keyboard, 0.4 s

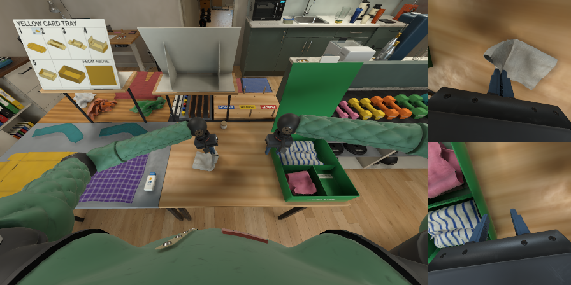R 306 630 421, -1 100 0, -100 -1 0, 46. L -10 657 442, 31 95 0, -95 31 1, 3. Base. Head 0 52. Camera 762, 0 79 61, 100 0 0

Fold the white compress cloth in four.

L> a24 f5 w1 l4 x3
